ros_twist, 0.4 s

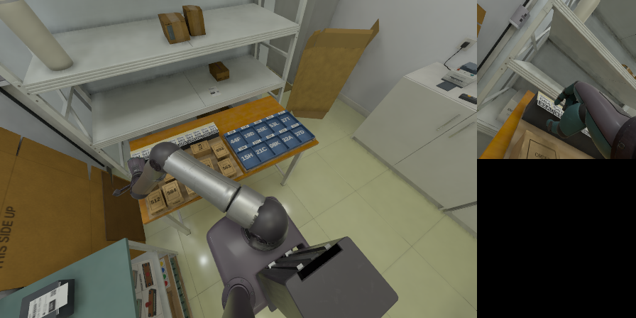R 687 392 860, 67 -1 -74, 74 -1 67, 22, tips 15 21 124, 15 72 125, 6 44 74, -10 40 66, -21 39 60. Base. Camera 5 122 1618, 49 -27 -83, -47 -88 0

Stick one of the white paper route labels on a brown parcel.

twist: {linear: {x: 0.008, y: 0.002, z: -0.003}, angular: {x: -0.01, y: -0.03, z: -0.01}}
gripper: {position: 0.022}
thumb: {thumb_x: 0.000, thumb_y: 0.000, thumb_z: 0.000}
index: {index_x: 0.000, index_y: 0.000, index_z: 0.000}
middle: {middle_x: 0.000, middle_y: 0.000, middle_z: 0.000}
ring: {ring_x: 0.000, ring_y: 0.000, ring_z: 0.000}
little: {little_x: 0.000, little_y: 0.000, little_z: 0.000}
cmd_vel: {linear: {x: 0.000, y: 0.000}, angular: {z: 0.000}}
